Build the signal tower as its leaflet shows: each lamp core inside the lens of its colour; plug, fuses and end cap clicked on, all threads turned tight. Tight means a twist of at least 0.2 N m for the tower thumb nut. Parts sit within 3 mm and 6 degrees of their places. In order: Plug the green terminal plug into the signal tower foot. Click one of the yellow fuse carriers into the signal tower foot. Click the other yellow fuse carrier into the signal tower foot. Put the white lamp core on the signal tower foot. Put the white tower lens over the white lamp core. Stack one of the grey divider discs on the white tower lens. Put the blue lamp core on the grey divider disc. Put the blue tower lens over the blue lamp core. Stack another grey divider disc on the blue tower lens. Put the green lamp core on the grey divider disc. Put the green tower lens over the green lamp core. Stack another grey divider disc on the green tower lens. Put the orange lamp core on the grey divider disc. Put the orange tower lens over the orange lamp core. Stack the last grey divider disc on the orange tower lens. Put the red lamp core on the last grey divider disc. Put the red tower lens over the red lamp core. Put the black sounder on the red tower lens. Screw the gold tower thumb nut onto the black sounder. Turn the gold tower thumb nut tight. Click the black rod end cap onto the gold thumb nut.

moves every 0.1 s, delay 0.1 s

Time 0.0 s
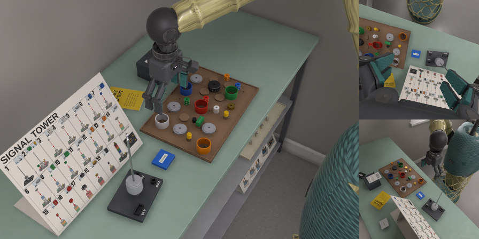C548 R491696456500600500445500416112e603612493

hold
B495500500
B483500500
B469500500
B457500500
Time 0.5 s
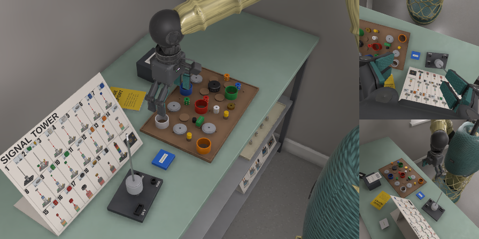C548 R497697453500600500445500416112e609612489

B449500500
B446500500
B449500500
B457500499
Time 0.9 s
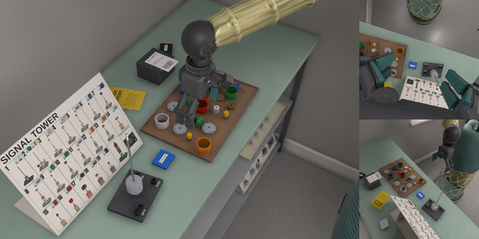C548 R517696440500600501445500416112e628612477

B470500499
B486500500
hold
hold
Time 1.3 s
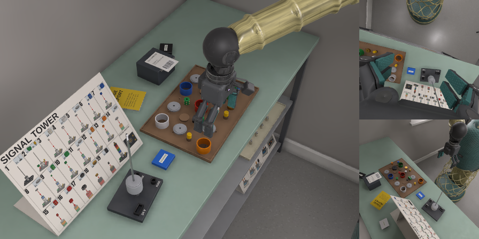C548 R523696436500600501445500416112e634612473

hold
hold
hold
hold
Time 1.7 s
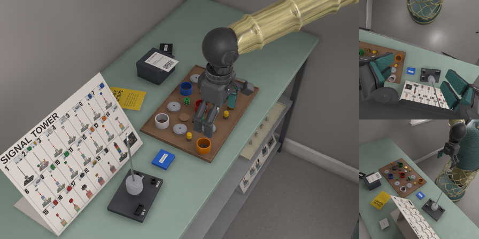C548 R523696436500600501445500416112e634612472

B500500500
R501498504500501500500
R501498512500503501500e504502509
R502498522501506501500e506504516
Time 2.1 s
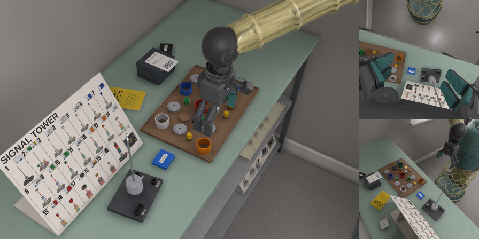C548 R523696438499600501443500417112e635612474

R503498531501508501500e508506521
R504497538501510501500e511508526
R506498545501513501500e513510530
R508500551501514501500e516511533
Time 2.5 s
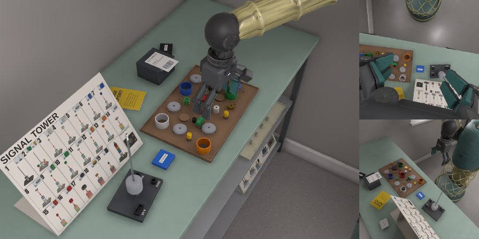C548 R525695455498600502431500427112e640616485

R510501555501515501500e518513534
R511503557502516501500e519515535
R513505557502517501500e520517535
R514507556502516501500e520517534
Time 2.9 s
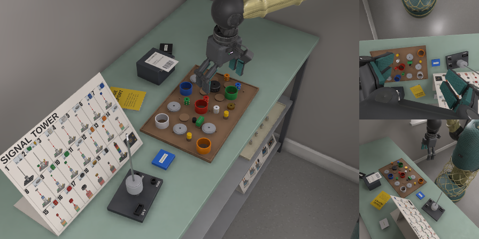C548 R530696479497600504416500446112e649622501

R515508553502516501500e520517531
R515509549502515500500e518517527
R514509542502513500500e516516523
R512508535502510500500e514513518
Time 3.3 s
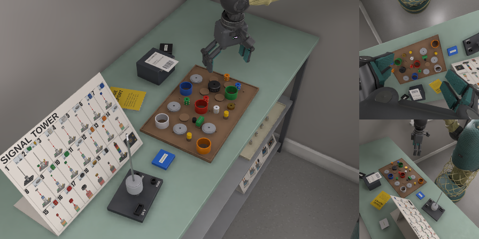C548 R537700501497600506406500466112e657630514

R510506527501508500500e511510514
R507505518501506500500e508507509
R504503509501503500500e504503504
Re501501501
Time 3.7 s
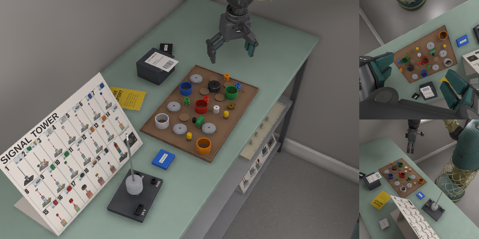C548 R540703510498600508403500474112e660633518

hold
hold
hold
R496507499501503500494
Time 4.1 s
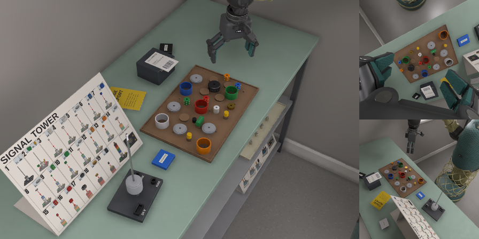C548 R540703510498600508403500474112e660633518

R493515497501507500481
R488525494501511500500
R484531493502514501483e478500493
R483536493503516500500e473501491
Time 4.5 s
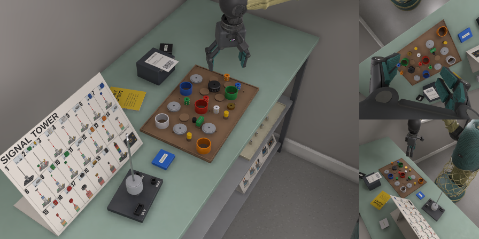C548 R535713508499599510401500490083e653633515

R483538492503517500482e470501489
R482538492503517500500e469501487
R482538492503517500483e467502486
R482539492503517500500e465504486
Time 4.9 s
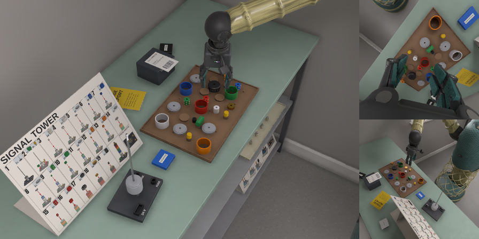C548 R528730505503599515401501516054e639634510

R482538492503517500483e465506486
R482538493503517500500e465508485
R483538492502516500489e465511485
R486536493502514500500e469512488
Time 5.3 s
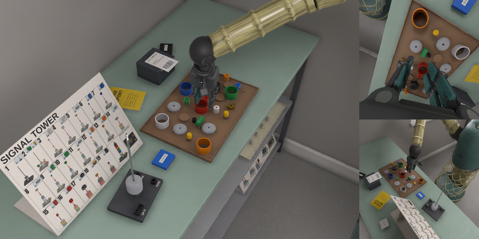C548 R520746502508598517409500541029e623637503

R489533495502511499500e473513492
R494527497501506500500
R497521499
R500511499500501501500
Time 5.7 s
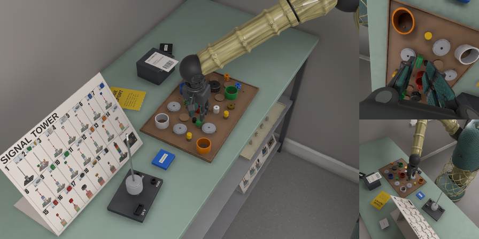C548 R517759501511598518414500550028e614642501

hold
R500499500500500500500
R500499500
R500501500
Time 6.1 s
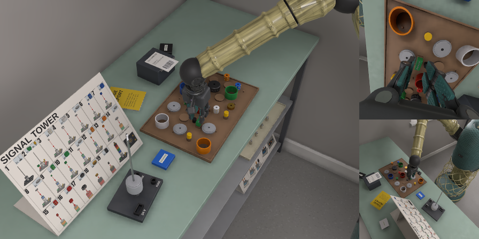C548 R517760501510598518414500551028e614642501

R500506499
R501512499
R500517500
R500519500e493509503
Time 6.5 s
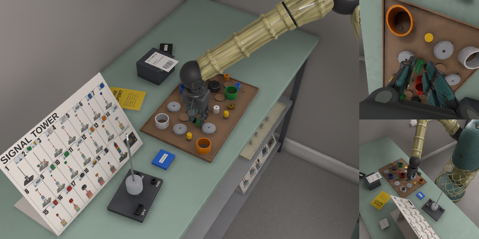C548 R517764500510598518414500551028e612644501

R500516499e495509504
R500511499
hold
hold
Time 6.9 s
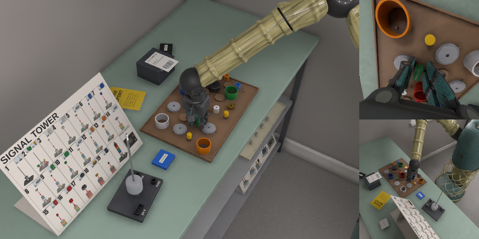C548 R517769500511598518414500551028e610647502

R501500500500500500479
hold
R500500500
hold
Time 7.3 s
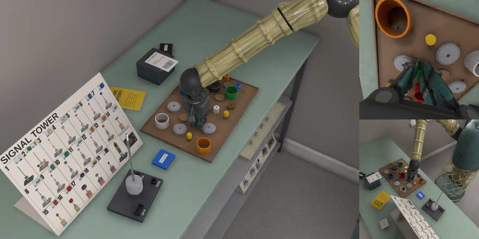C548 R517770500511598518414500551016e610647502

hold
hold
R500490500
R500480499
R500471498e510489498
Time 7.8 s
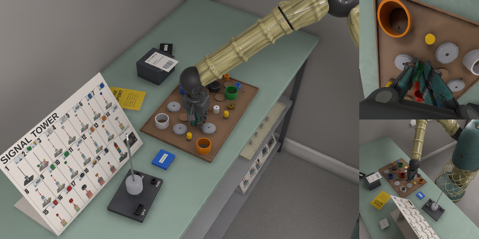C548 R517765500510598518414500551016e612644501

R499469495e509489497
R495474486e503490492
R491483474500499499500e494492486
R487492463500498499500e486495480
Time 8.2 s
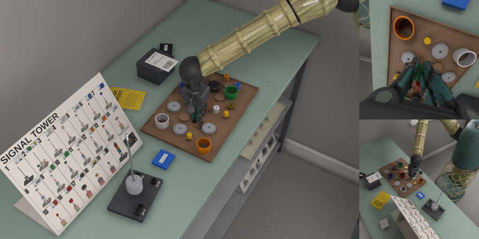C548 R515755494511598518413500550016e613640498

R484497455500498500500e482497477
R484499451500498500500e480499475
R484498450500498500500e480500474
R483498449500498500500e480501474
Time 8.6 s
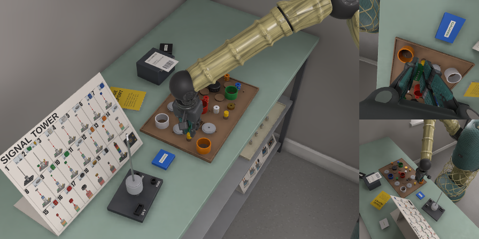C548 R508753474510598519412500547016e604639487

R483498449500498500500e480501473
R483498449499498501500e480502472
R483499449499497501500e481503472
R484498449e481505471
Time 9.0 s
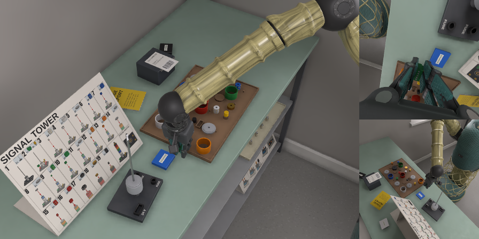C548 R500753451509598519410500544016e595640474

R483498449500498500500e481505470
R483498449500498500500e481507469
R482498449500498500500e481508468
R479499452500498500500e480512468
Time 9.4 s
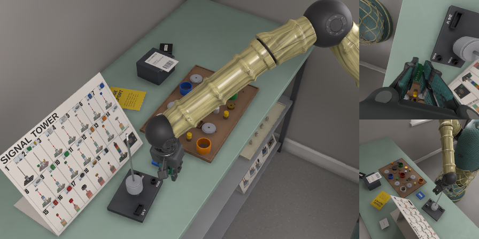C548 R492752429509598519409500542016e587643460

R473499456499497500500e478516469
R466500465499497500500e476523471
R460501475500498501500e475528474
R461506484500498501500
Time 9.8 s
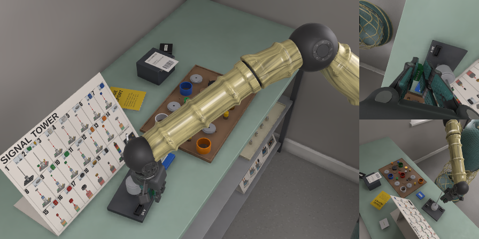C548 R478752413509598519408501538016e576653447

R468512491
R481517497
R491518500
R498511501
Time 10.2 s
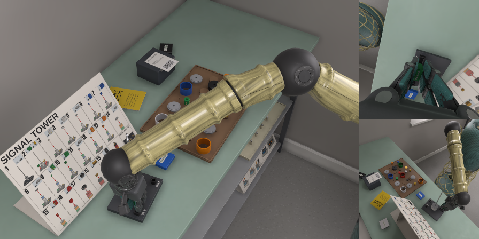C548 R468758410508598519407501537016e569663441

hold
hold
R500500500
R499501500
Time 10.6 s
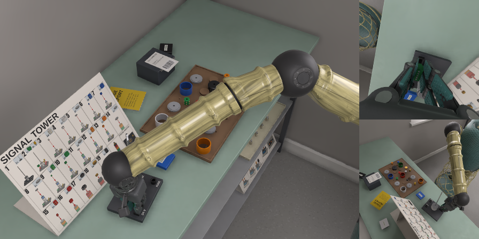C548 R468759411508598519407500537016e569663441

R499506501
R499510501499499500500e498506505
R499511500e498506505
R500509500e498505503
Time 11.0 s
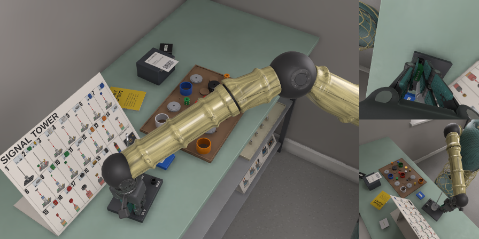C548 R468763411508598518407501536016e568666442

R500508500500500501500
R500507500
R500508501
R500510501
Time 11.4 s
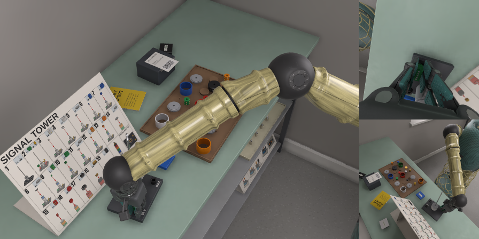C548 R468765411507598518407500536016e568667443

R500511501
R500513501
hold
hold
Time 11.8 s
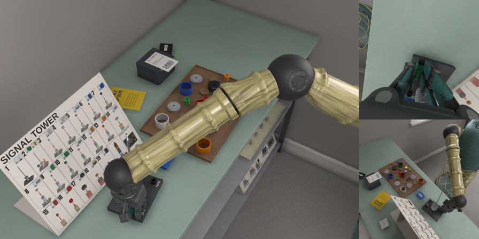C548 R468767411507598519407500537016e567667442

R500504501
R500499501
R500498501
R500498501500500500500
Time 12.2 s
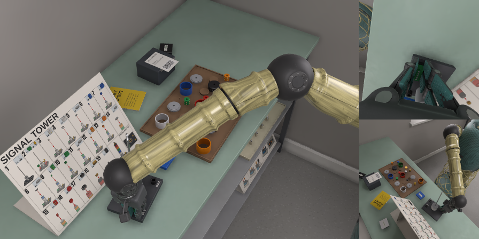C548 R468767411507598518407500536016e568667442

hold
hold
R500498501500500500512
hold
hold
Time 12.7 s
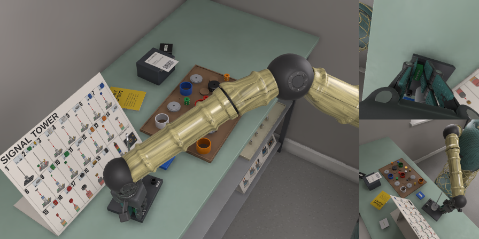C548 R468766411507598518407500537028e568667443

hold
hold
hold
R500490500
R501479500e504492502
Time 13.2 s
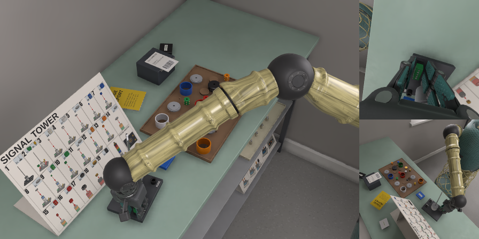C548 R468766411507598518407500537028e568666442

R504468501500498500500e509485504
R508463504500496500500e513478506
R519468508501492500500e519471513
R529476511501487500500e524467521
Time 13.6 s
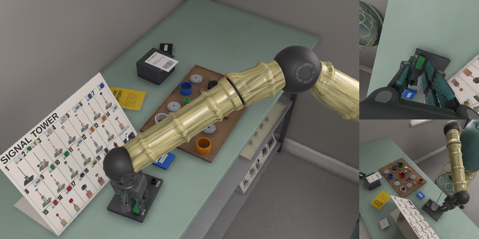C548 R470752412506598519405500532028e574656446

R535483515501484500500e527467527
R536486518500482500500
R534490522500482499500
R530492526501482499500e526481532
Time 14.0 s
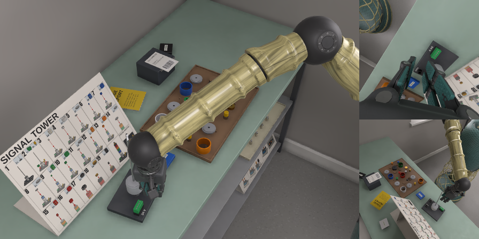C548 R485745419501598521400499508028e586643458

R525495530501481499500e525487535
R521498534501481500500e523492536
R516501538501482500500e521496537
R512503541501482500500e519501537
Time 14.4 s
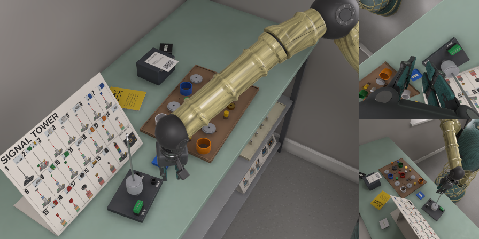C548 R496744433495597522402499479028e597638474

R509506543501482500500e519504538
R508507544501482500500e519507538
R507506545501482500500e520508538
R507506545501482500500e521510538
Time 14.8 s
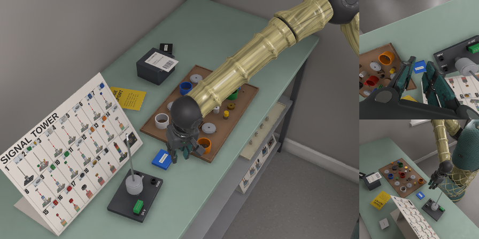C548 R500746452489597521412500453028e606641491

R507507545501482500500e522511538
R507507545501482500500e523513538
R507507545501482501500e524514537
R507507544501483501500e524515535
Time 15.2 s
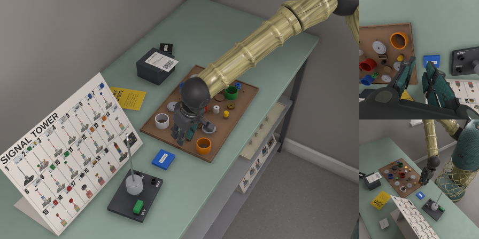C548 R503749472483597518428500431028e616647507

R506509538501485501500e521516530
R505512531500487501500
R503516519500492500500
R501517508500497500500
